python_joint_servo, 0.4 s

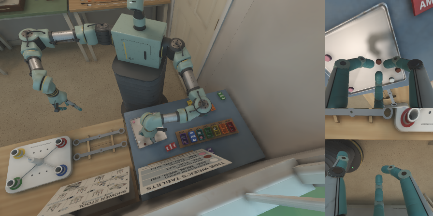R joints 97 65 -103 109 -120 99 -77, 443 -366 99, 0 0 -100, 1 -100 0, 62, tips 0 -85 146, 13 8 147, -14 8 147. L joints 77 38 -89 105 -134 103 77, 478 175 23, 0 0 -100, 74 67 0, 24, tips 0 20 133, 17 -10 133, -17 -10 133. Torso joints 317. Base. Camera 759 252 959, -47 -4 -88, -22 97 7
right.servo_j([1.685, 1.136, -1.800, 1.908, -2.094, 1.724, -1.342])
right.gripper.move(0.062)
right.move_thumb(0.000, -0.085, 0.146)
right.move_index(0.013, 0.008, 0.147)
right.move_middle(-0.014, 0.008, 0.147)
left.servo_j([1.339, 0.664, -1.561, 1.824, -2.345, 1.794, 1.345])
left.gripper.move(0.024)
left.move_thumb(0.000, 0.020, 0.133)
left.move_index(0.017, -0.010, 0.133)
left.move_middle(-0.017, -0.010, 0.133)
torso.move(0.317)
base.move(0.000, 0.000, 0.000)

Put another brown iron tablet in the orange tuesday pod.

right.gripper.move(0.061)
left.servo_j([1.328, 0.667, -1.563, 1.819, -2.350, 1.784, 1.343])
left.move_middle(-0.018, -0.010, 0.133)
